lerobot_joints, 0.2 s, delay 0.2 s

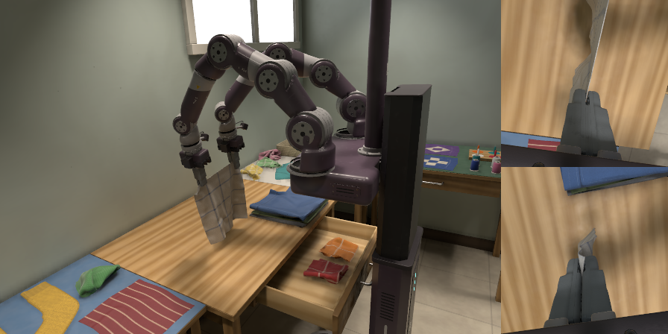R joints -28 42 12 84 -14 48 -53, 472 -18 1073, 0 -20 -98, -100 0 0, 5. L joints 5 34 15 96 19 37 70, 476 179 1073, 0 -20 -98, -100 1 0, 2. Torso joints 866. Base. Camera -282 989 1485, 53 -78 -32, -84 -54 -7
{"right_j1.pos": -27.6, "right_j2.pos": 41.9, "right_j3.pos": 12.3, "right_j4.pos": 84.0, "right_j5.pos": -13.6, "right_j6.pos": 47.7, "right_j7.pos": -52.9, "right_grip.pos": 6, "left_j1.pos": 4.5, "left_j2.pos": 34.5, "left_j3.pos": 15.1, "left_j4.pos": 95.9, "left_j5.pos": 18.8, "left_j6.pos": 37.0, "left_j7.pos": 69.6, "left_grip.pos": 2, "t1.pos": 865.7, "forward.pos": 0.0, "left.pos": 0.0, "turn_left.pos": 0.0}

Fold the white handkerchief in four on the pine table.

{"right_j1.pos": -27.1, "right_j2.pos": 41.8, "right_j3.pos": 12.5, "right_j4.pos": 84.4, "right_j5.pos": -14.0, "right_j6.pos": 47.7, "right_j7.pos": -53.0, "right_grip.pos": 0, "left_j1.pos": 4.8, "left_j2.pos": 34.4, "left_j3.pos": 15.0, "left_j4.pos": 95.9, "left_j5.pos": 17.0, "left_j6.pos": 36.4, "left_j7.pos": 70.8, "left_grip.pos": 4, "t1.pos": 865.7, "forward.pos": 0.0, "left.pos": 0.0, "turn_left.pos": 0.0}
